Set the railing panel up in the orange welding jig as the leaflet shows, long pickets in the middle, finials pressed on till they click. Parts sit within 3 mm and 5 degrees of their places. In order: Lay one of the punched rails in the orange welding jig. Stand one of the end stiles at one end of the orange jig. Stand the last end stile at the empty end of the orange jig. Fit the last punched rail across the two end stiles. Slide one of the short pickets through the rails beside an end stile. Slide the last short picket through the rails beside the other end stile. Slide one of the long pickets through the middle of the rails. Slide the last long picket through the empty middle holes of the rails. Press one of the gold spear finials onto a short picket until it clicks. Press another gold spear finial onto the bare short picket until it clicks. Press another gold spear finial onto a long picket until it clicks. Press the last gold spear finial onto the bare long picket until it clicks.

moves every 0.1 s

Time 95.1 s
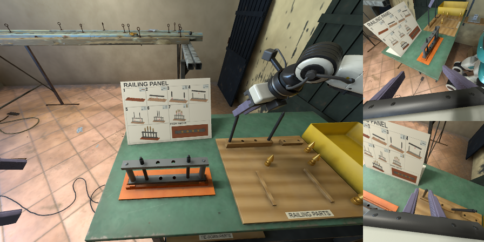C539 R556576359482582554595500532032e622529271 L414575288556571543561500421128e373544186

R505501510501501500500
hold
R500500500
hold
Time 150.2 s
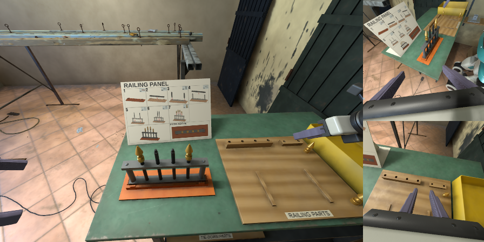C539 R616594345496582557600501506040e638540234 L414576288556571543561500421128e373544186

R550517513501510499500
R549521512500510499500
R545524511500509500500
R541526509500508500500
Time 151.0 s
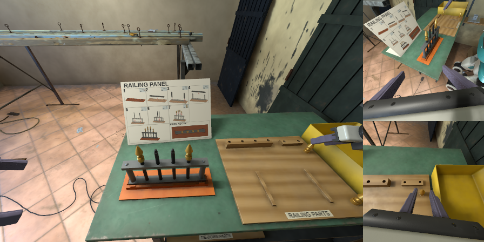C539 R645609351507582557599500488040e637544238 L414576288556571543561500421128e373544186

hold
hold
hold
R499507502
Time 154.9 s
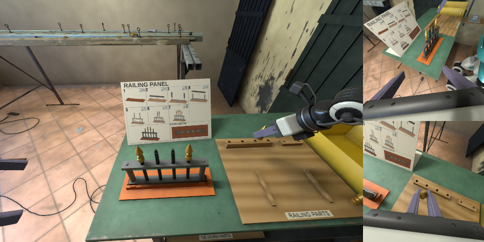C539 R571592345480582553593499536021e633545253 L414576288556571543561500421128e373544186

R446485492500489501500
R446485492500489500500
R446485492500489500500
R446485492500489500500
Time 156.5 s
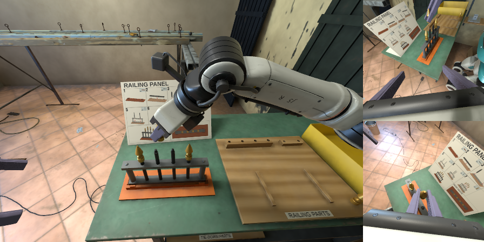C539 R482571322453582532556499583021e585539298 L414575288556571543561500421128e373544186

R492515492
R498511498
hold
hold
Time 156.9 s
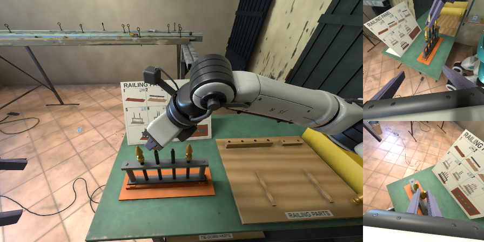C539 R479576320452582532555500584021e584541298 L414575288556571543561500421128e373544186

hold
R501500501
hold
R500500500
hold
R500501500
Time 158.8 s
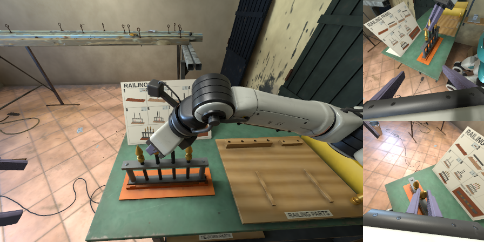C539 R479581320451581533555500584021e585545298 L414576288556571543561500421128e373544186

R501503500498500498515
R501502500
R501502500
hold
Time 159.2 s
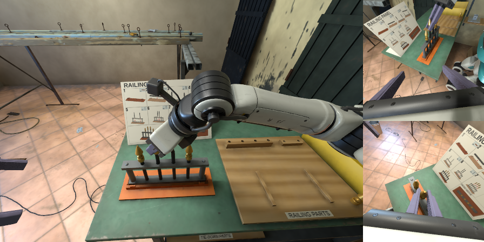C539 R480581320451581532555500584021e585545298 L414575288556571543561500421128e373544186

hold
hold
hold
hold
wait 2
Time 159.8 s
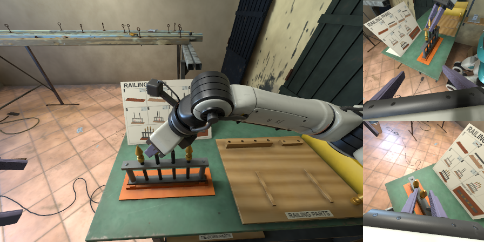C539 R480581320452582531555500584036e585545298 L414575288556571543561500421128e373544186

hold
R502491498
R505481496
R509471495
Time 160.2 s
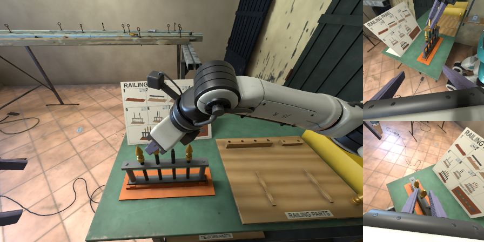C539 R481576318452582531555500584036e586542298 L414575288556571543561500421128e373544186

R513467494
R523472493500504500500
R534482493500508500504
R545492495500512500500
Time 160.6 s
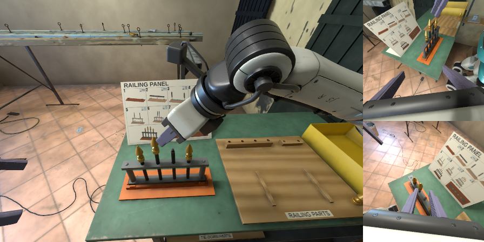C539 R493565316454582536561500579036e593536295 L414575288556571543561500421128e373544186

R552499496499514500500
R555503498499515499500
R556504499500516499500
R556505499500516499500
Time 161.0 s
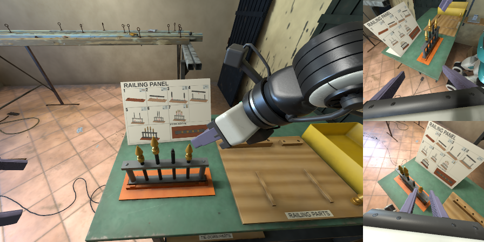C539 R517566314464581545578500563040e610536284 L414575288556571543561500421128e373544185

R556505499499516500500
R556505499499516500500
R556504499500516499500
R556504499500515499500
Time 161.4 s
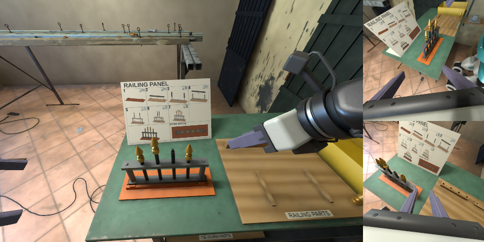C539 R541568314475581552590500543040e626538267 L414575288556571543561500421128e373544186

R556504498499515499500
R556505498499516500500
R556504498500516500500
R557504498500516499500
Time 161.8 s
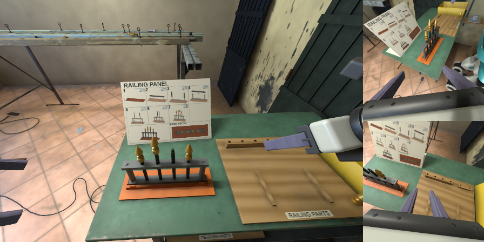C539 R566570313488582556598501521040e636538244 L414575288556571543561500421128e373544186

R556504498500516499500
R556504498500516499500
R556504498500516500500
R556504497499516500500e500496460
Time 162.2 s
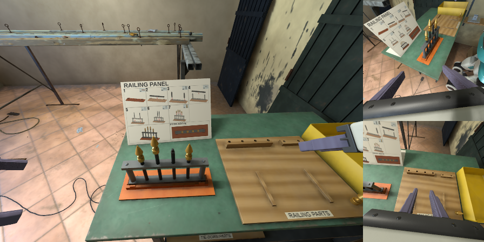C539 R590572312502582557600500497040e639535222 L414575288556571543561500421128e373544186

R557504497499516500500e497497466
R556504497500516499500e496496471
R555507496500516499500e496497474
R554512494500517499500
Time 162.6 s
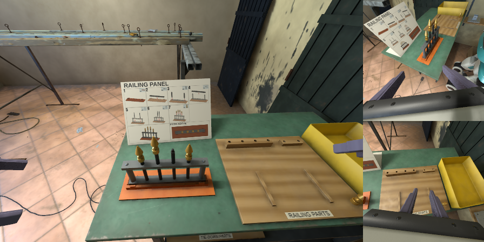C539 R615574310515582555596500473040e637534208 L414576288556571543561500421128e373544186

R553518491500517500500
R548525489500514500500
R542531487500510499500
R534538485500508499500e493496481
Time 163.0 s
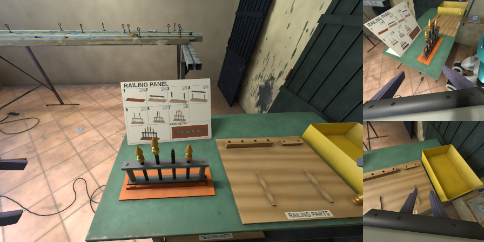C539 R635586305526582551589500455040e634531199 L414576288556571543561500421128e373544186

R528542484500507500500e494498484
R523543484500506500500e495496489
R520541485500505499500e497497493
R515533488500504499500e499500496
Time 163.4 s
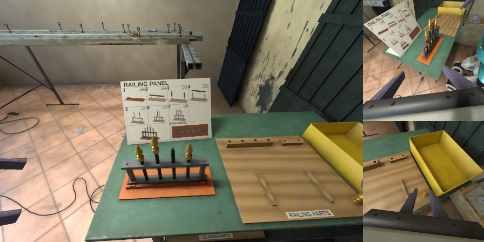C539 R644604299530582549585500448040e632529194 L414575288556571543561500421128e373544186

R510522491500503500500
R505511495
hold
hold
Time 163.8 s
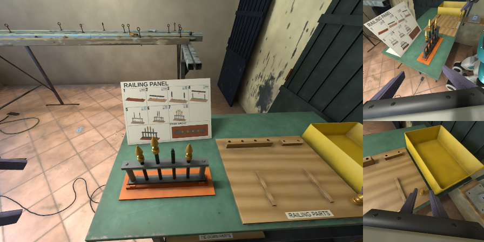C539 R646608297531582548584500446040e632530193 L414575288556571543561500421128e373544186

R501507502
R503515504
R504520506
R504521507
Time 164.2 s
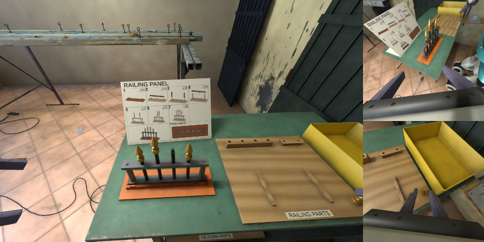C539 R647615299531582548584500446040e633530197 L414575288556571543561500421128e373544186

R504522506
R504521506
R504519506
R503516504
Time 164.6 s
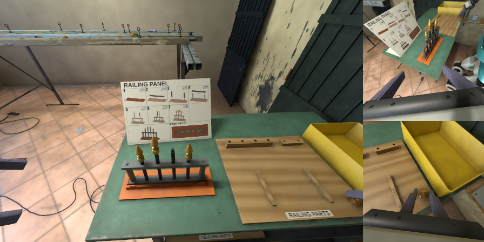C539 R649624302531582548584500446040e635532203 L414575288556571543561500421128e373544186

R502509502
hold
hold
R500500500500500500460
R500500501
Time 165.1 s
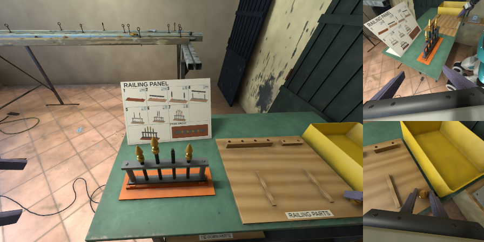C539 R650625302531582548584500446040e636533204 L414575288556571543561500421128e373544186

hold
hold
hold
hold
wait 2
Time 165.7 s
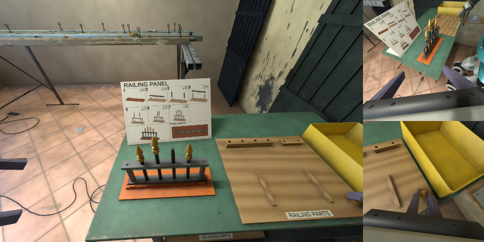C539 R650625302531582548584500446021e636533205 L414575288556571543561500421128e373544186

R499491500
R497481500500499500500e497500489
R487474501500496500500
R476470504500493500500
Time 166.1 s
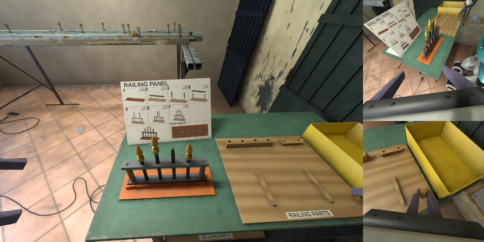C539 R646616303529582549587500450021e635532201 L414575288556571543561500421128e373544186

R466469505500490500500
R459469507500489500500
R453473509500487500500
R450478510500485500500e502503505
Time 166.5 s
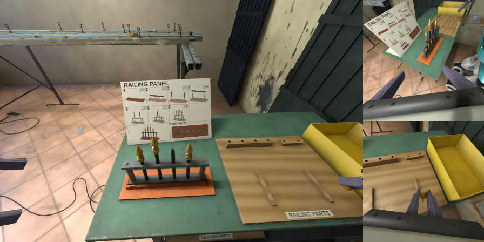C539 R627604306520582553594499466021e634531199 L414575288556571543561500421128e373544186

R449482511500485501500e504506510
R449483512500485501500e506506514
R448483512500485500500
R448484511500485500500
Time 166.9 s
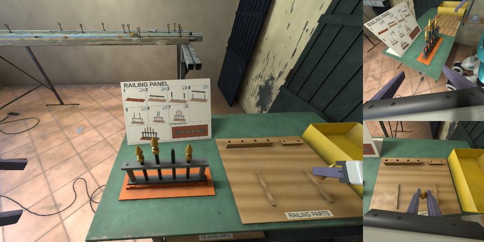C539 R605597311508582556599499488021e636533206 L414575288556571543561500421128e373544186

R448484511500485501500
R448483511500485501500
R448483510500485500500
R448484510500485500500
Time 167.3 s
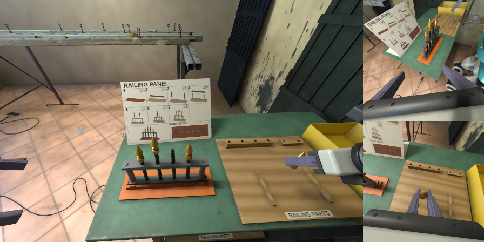C539 R582590315495582556599499510021e639536221 L414575288556571543561500421128e373544186

R448484510500485501500
R448483510500485501500
R448483510501485500500
R448484510501485500500e487500551
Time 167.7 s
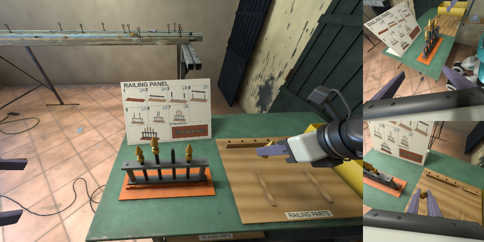C539 R559582319482582554595499533021e636540243 L414576288556571543561500421128e373544186

R448484510500485500500e483497549 Le500497498
R449484510500485500500
R449484509500485501500
R448482509500485501500
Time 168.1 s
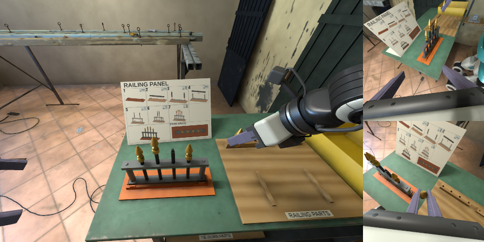C539 R537575323470583548585500553021e627538264 L414575288556571543561500421128e373543185

R448483509500485501500
R448484509500485500500
R449484508501485500500
R449485505501485501500e466490529
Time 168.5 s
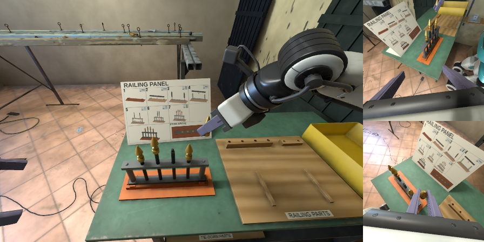C539 R514568327460583540571500571021e613536282 L414575288556571543561500421128e373543185

R449490496501485501500
R450497486500485501500
R458508483500487501500
R469518484500490501500
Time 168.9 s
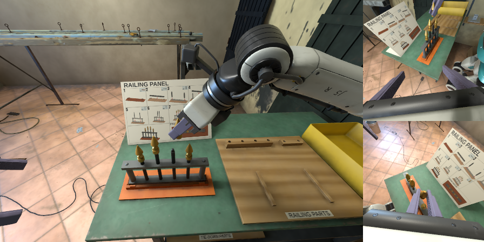C539 R495569322453583531555500584021e599534292 L414575288556571543561500421128e373543185

R484521490
R495519496500498500500
R500511499
hold
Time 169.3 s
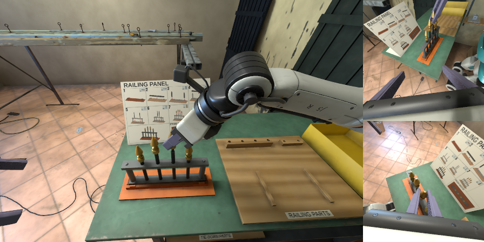C539 R492576320451582529552500586021e597538293 L414575288556571543561500421128e373543185

hold
hold
R500502500
R501505500
R501508500
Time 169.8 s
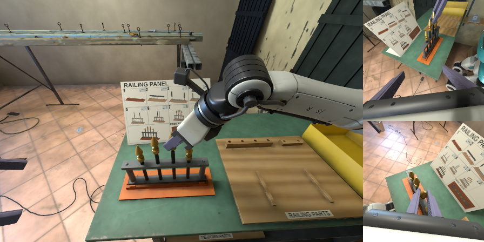C539 R492577320452582529552500585021e598539293 L414575288556571543561500421128e373543185

R500508500
R500508500
R500508500
R500508500
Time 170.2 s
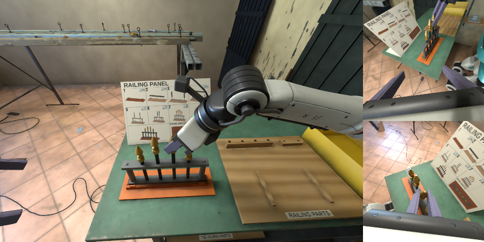C539 R492581320451582529552500586021e598541292 L414575288556571543561500421128e373543185

R500508500
R501510499
R501513499
hold
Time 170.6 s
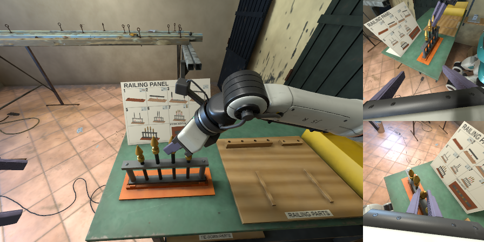C539 R492581320450581531552499586021e599542292 L414575288556571543561500421128e373543186

hold
hold
R502507500
R502503500498500498515
R501502500
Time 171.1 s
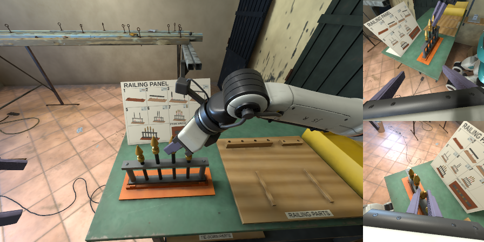C539 R492581320451582530552500586021e598541292 L414575288556571543561500421128e373543185

hold
hold
R500500500
hold
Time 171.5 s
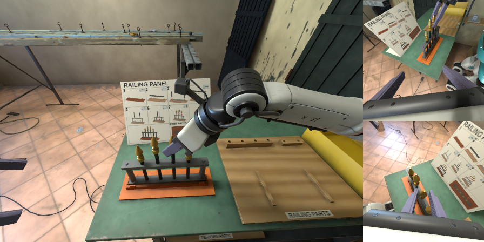C539 R492581320452582529552500586036e598541292 L414575288556571543561500421128e373543185

hold
hold
hold
hold
R502491499
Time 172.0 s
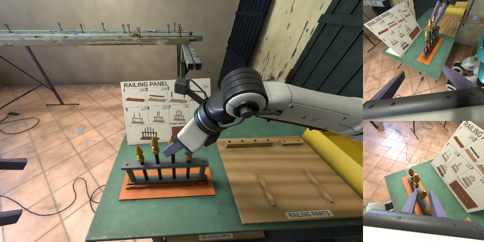C539 R492581320452583529552500586036e598541292 L414575288556571543561500421128e373543185

R505481497
R509471495
R513466494
R523470493
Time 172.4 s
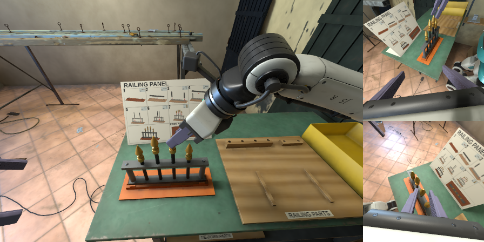C539 R497568318452582529552500586036e601536291 L414575288556571543561500421128e373543185

R533477492500500500500
R544485492
R550492493
R551495494
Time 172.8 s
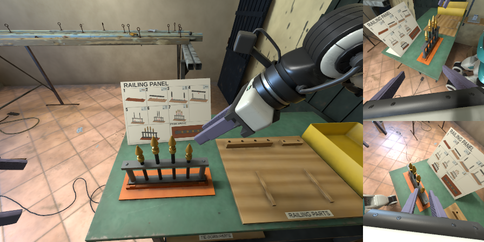C539 R517562314451582530552500585036e615535280 L414575288556571543561500421128e373543185

R548496494e534502461
R538497495e526501467
R526498496e515499477 Le500503500
R513500498e507500489
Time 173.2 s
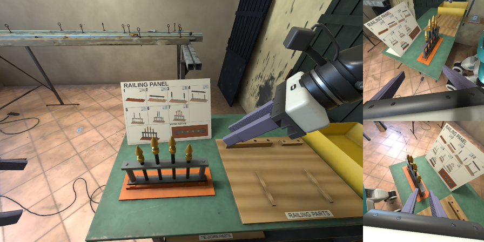C539 R531561312451582530552500585036e627536265 L414575288556571543561500421128e373544185

hold
hold
hold
hold
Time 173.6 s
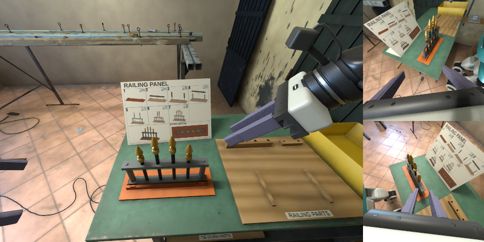C539 R531561312452582529552500585036e627536265 L414576288556571543561500421128e373544185

hold
hold
hold
hold
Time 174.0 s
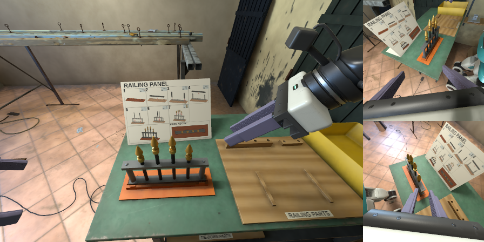C539 R531561312452582529552500585036e627536265 L414576288556571543561500421128e373544185

hold
hold
hold
hold
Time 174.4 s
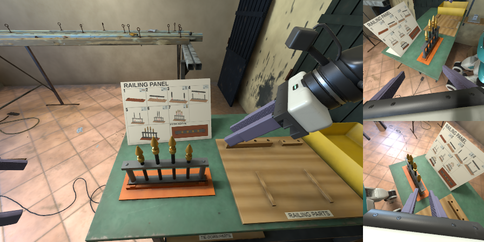C539 R531561312452582529552500585036e627536265 L414576288556571543561500421128e373544185

done
